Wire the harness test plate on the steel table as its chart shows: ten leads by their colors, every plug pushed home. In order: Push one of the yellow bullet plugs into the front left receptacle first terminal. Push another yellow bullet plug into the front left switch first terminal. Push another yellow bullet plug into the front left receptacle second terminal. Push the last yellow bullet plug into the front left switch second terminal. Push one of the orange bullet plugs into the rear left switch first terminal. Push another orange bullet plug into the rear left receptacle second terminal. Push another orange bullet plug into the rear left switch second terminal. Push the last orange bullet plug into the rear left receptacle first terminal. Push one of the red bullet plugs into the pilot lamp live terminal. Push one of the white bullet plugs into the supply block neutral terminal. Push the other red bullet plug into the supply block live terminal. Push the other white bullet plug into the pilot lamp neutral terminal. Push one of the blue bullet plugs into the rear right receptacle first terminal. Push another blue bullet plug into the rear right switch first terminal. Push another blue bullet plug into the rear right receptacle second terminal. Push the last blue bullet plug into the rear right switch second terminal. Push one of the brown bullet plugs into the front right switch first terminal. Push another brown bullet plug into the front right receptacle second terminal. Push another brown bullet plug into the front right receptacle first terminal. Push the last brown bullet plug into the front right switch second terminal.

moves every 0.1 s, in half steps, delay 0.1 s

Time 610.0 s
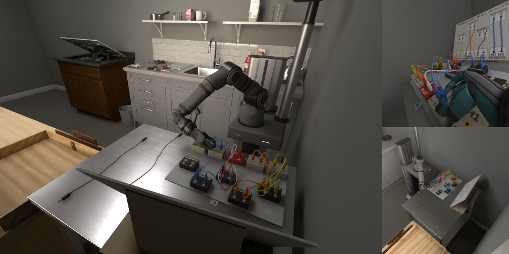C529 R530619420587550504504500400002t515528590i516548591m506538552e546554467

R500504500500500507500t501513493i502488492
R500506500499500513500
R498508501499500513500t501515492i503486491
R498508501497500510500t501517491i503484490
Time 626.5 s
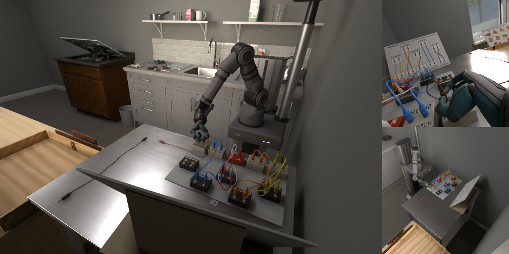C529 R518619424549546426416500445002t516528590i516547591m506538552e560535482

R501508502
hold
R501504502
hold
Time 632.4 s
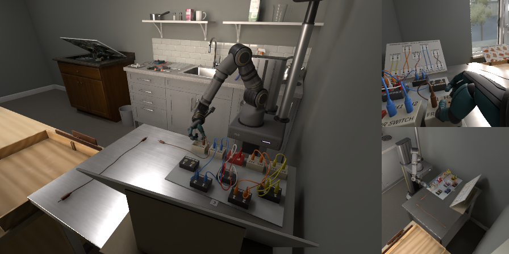C529 R512618429536554424418480447011t512523590i514556591m506537562e559535483

Rt502500500
R497494500t501500500
hold
hold
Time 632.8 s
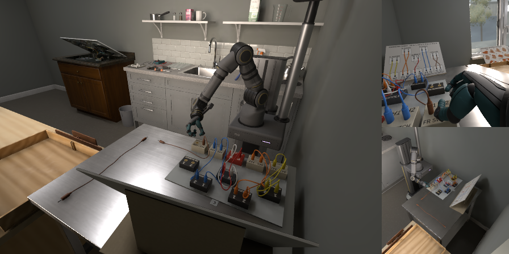C529 R511615430536554424418480447012t514522590i514556591m506537562e560534483

hold
R500500500 B501499500
B506493500
B516482500
B526470500
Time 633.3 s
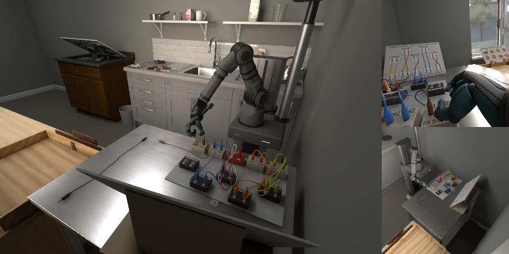C529 R510615429536555424418480447012t514522590i514556591m506537562e556534483

B534462500
B535460501
B532464501
B524473500
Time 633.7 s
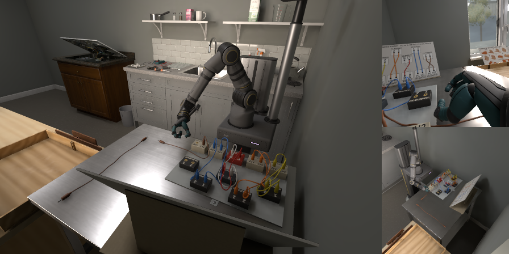C529 R490616424536554424418480447012t514522590i514556591m506537562e537534478

B513485500
hold
hold
hold
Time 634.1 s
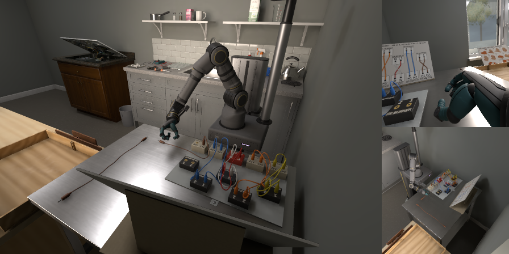C529 R483615423536554424418480446012t514522590i514556591m506537562e532534477

hold
R500492497502498496500
R503484498504494492500
R506474495509486481500
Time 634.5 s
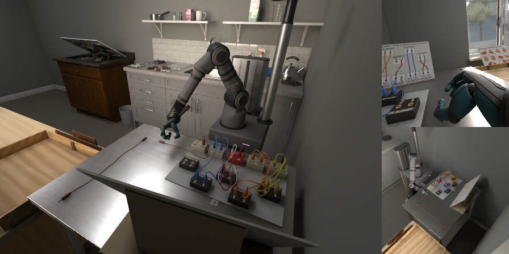C529 R483615423538554425418482446012t514522590i514556591m506537562e533534477

R509470496517480473500
R512474499530474459500
R513484508544472451500
R510494520560474447500
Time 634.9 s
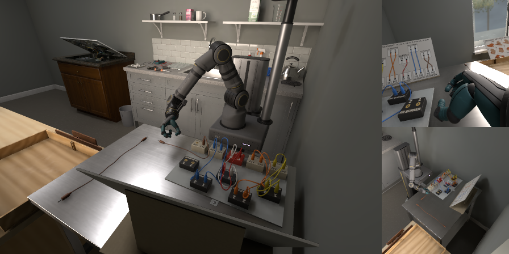C529 R486611423557554438424505435012t514522590i514556591m506537562e535533477

R503498532575478446500
R496500545587486452500
R484500556597494460500
R469500567605502471500
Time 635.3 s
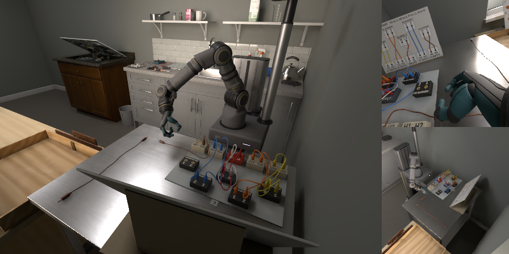C529 R487611430577556469439552440012t514522590i514556591m506537562e534534473

R455498574612508484500
R437498577616514500500
R425496577617518515500
R410496570616522535500e486554422
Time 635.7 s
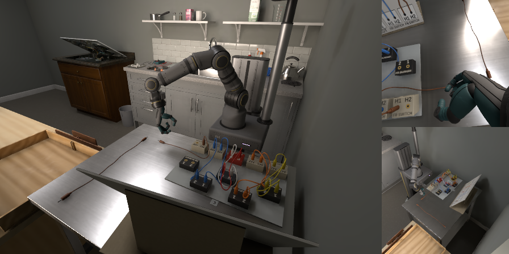C529 R480611442580560497440578479012t514522590i514556591m506537562e530540465

R397496559612524550500
R389496541605522567500
R386498523595518577500
R396508506579510579500
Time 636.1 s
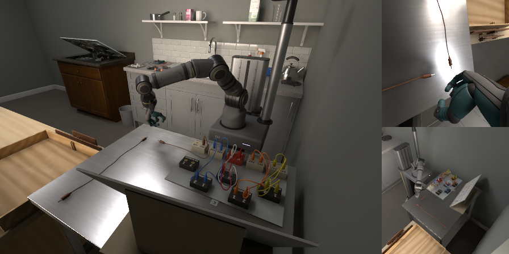C529 R463610452563572528423555531012t514522590i514556591m506537562e528550452

R411522493563506573500
R435544485544502557500
R455560486529500543500
R476562490516498526500
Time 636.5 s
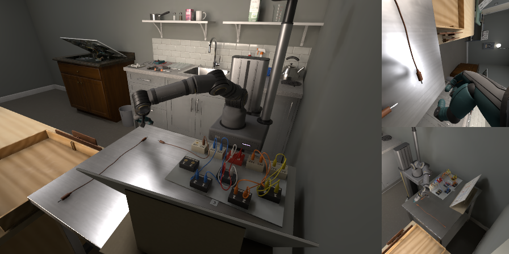C529 R447615452534578553412506547012t514522590i514556591m506537562e528562443

R489550495
hold
R500514500
hold
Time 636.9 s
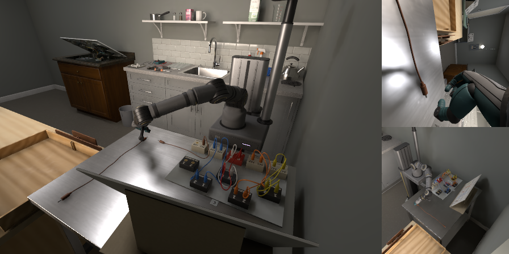C529 R446621451529578556411500546012t514522590i514556591m506537562e529566440

R500502500
hold
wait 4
R499512496
R500524493
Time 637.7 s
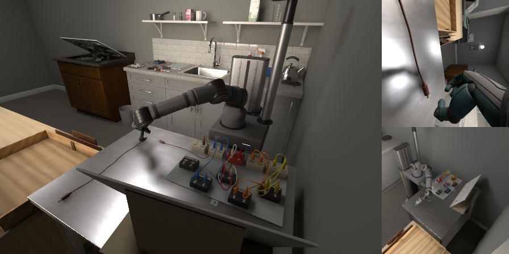C529 R446622451529578556411500546012t514522590i514556591m506537562e529566440

R497542490
R497552490500498500500
R499550491
R499540496t500503500i500498500
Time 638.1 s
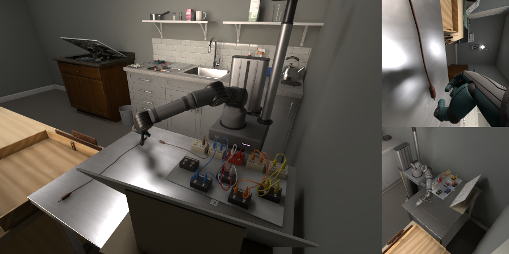C529 R446628449529578556411500545012t514522590i514556591m506537562e527570439

R499526498t501505500i501496500
R500518500i501496500
Ri500496500
Ri500496500
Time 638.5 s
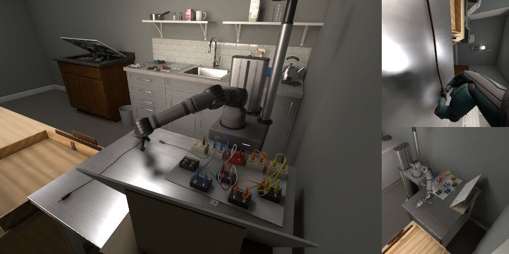C529 R445633449528578556411500545005t514527590i515552591m506537562e527572439

Rt500501500i500496500
Rt500502501i500496501
Rt500500501i500500501
Rt501503498i501496498m500500499
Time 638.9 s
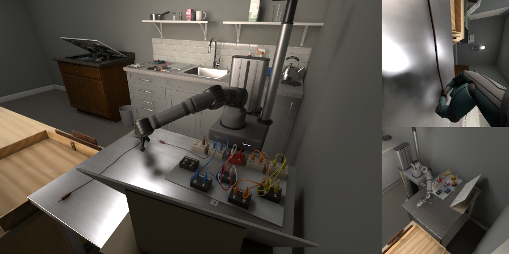C529 R445633449528578556411500545003t514528591i515550592m506537562e527572439

Rt502509495i502491495m500500497
Rt502513492i503487492
Rt502512493m500500497
Rt502514493i503486492m500500497
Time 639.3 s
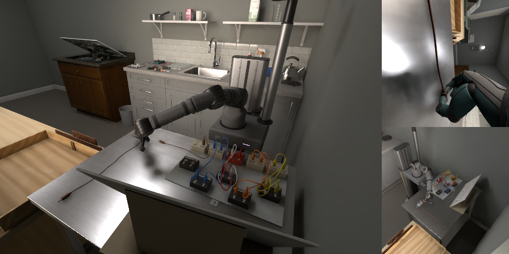C529 R445633449528578556411500545002t514528590i515549591m506537559e527572439

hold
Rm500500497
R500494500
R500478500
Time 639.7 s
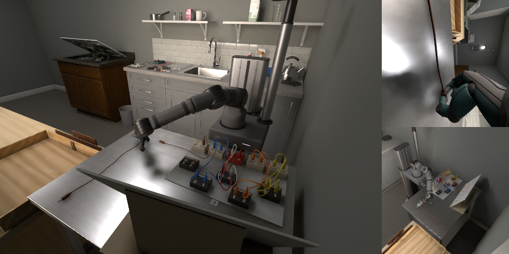C529 R445633449528578556411500545002t514528590i515549591m506537556e527572439

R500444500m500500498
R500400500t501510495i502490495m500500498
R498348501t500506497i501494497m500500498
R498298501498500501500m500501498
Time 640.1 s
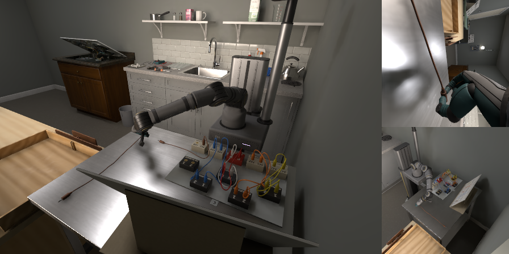C529 R445616449528578556411500545002t515528590i515549591m506537553e528566441

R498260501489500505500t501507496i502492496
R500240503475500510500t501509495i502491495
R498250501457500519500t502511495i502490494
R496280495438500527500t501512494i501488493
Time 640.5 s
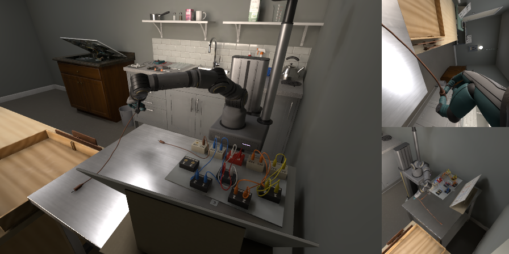C529 R445582448524585547411501545002t515528590i517548592m506538552e528553449

R489326481419498538500t502513493i501487492
R479376464403498547500t502514492i501487491
R466422443393498553500t503515492i501485491e573418553
R458458424384498554500e582424549
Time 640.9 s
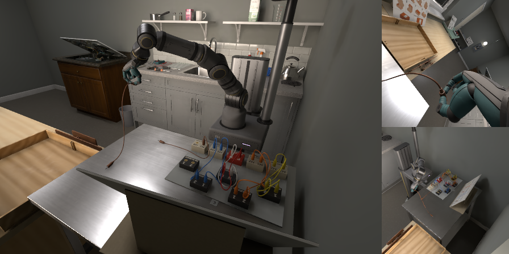C529 R440558441498600494410501543002t515528591i515548592m506538552e533541460

R452482413382498555500
R452492413384498554500
R458496422393498550500
R467494437407498542500
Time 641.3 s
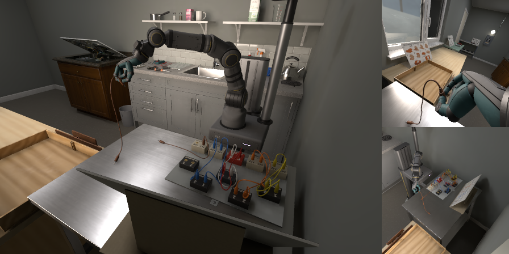C529 R432555425474574438408502540002t516528591i515548592m506538552e543532468

R477484458427498535500
R484466477449498525500
R490438490467494516500
R495410496483488507500t500514492i503487492
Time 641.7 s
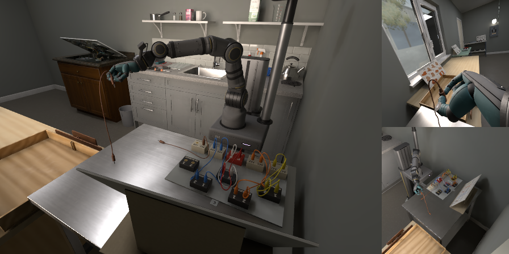C529 R430548421467549419407501538002t516528591i515548592m506538552e544530474

R498390494492478503500t500513493i503489493
R501382492498470501500t499511494i502490494
R506392488500462500500t500513493i503489493
R508414484500456500500t501514492i503487491
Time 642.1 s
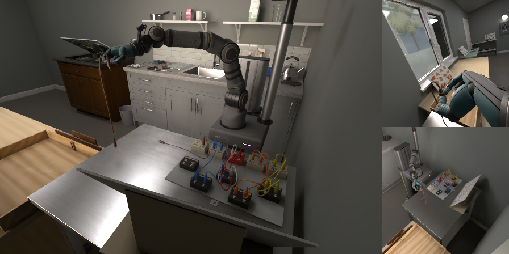C529 R430530419481548414403501522002t515528591i515548592m506538552e539531474

R510442480500452500500t501515491i503486490
R510468480498452501500t501516491
R512488479497454500500
R515502479497458500500t502516491
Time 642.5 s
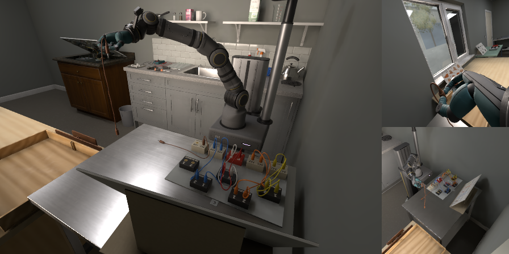C529 R433524416503547412400501497002t514528591i516548592m506538552e528537475

R516520478497466500500
R516544478498472501500
R518572480500480500500t503512494i502489493
R516602481t502507496i501493495
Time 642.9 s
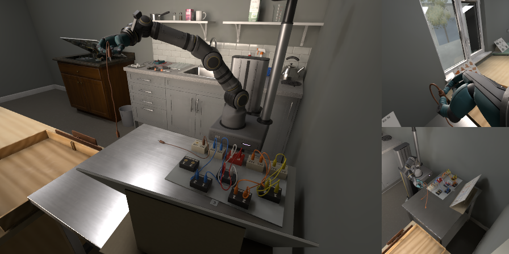C529 R436532413516547413402500482002t514528591i515548592m506538552e526539476

R517616486500494500500t502508496i502492495
R519618489500496500500t501510495i502491494
R535596490500496500500t502512494i502489493
R558568485502492499500t502513493i502488492
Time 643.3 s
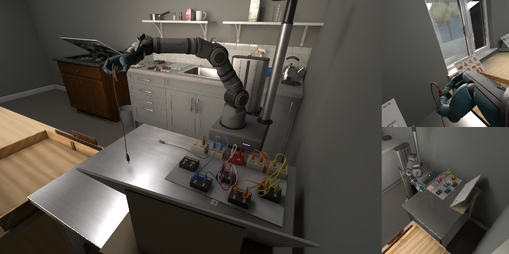C529 R439548411518546413402500479002t515528591i515548592m506538552e532534477

R597544477502486499500t502515492i503487491
R636530466502480499500t502516490i503486490
R666534460502474499500
R683544457502468499500
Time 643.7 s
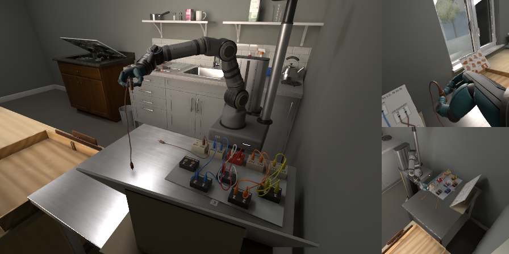C529 R458554407526546415404500471002t515528591i515548592m506538552e544528481

R680560456502460499500
R667572458500456500500
R648584462500452500500
R630594465500454500500
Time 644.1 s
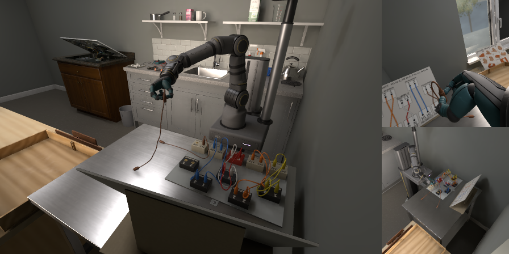C529 R486565400543546423413500451002t515528591i515548592m506538552e554526486

R611612469502456499500
R592632473502462499500
R569652480502468499500
R544666486500474500500
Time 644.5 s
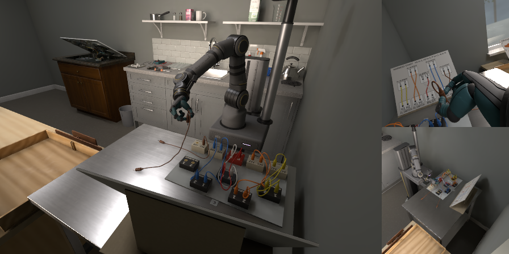C529 R504588396561547435427500432002t515528591i515548592m506538552e551526482

R524664492500480500500
R508650497
R503624500500492500500
R500594500
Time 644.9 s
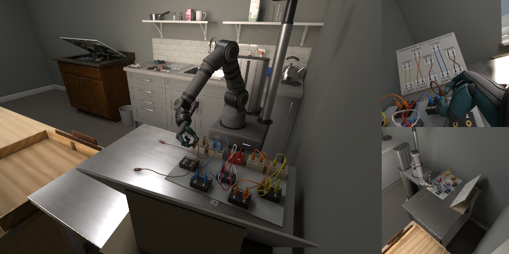C529 R506611396565546440432500426002t515528591i515548592m506538552e538533472

R500564500
R500536500
Rt501515492i503487492
Rt501510495i502491495
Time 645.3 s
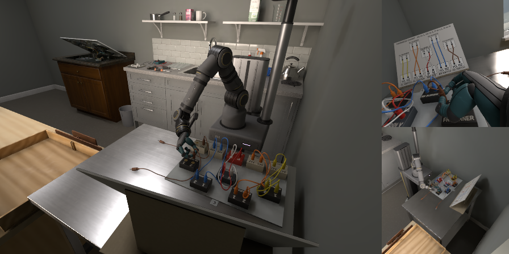C529 R506617396566546440433500426002t515528591i515548592m506538552e533536469

Rt500508496i501493496
hold
hold
hold
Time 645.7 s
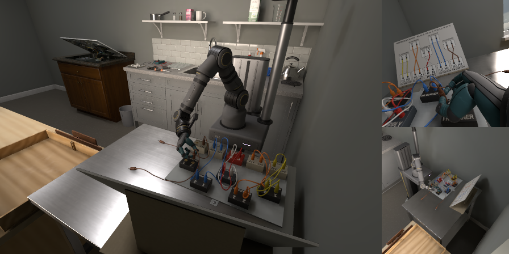C529 R506617396566546440433500426002t515528591i515548592m506538552e533536469

hold
hold
hold
hold
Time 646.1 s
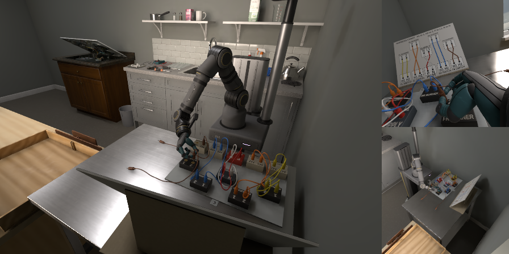C529 R506617396566546440433500426002t515528591i515548592m506538552e533536469

hold
hold
hold
hold
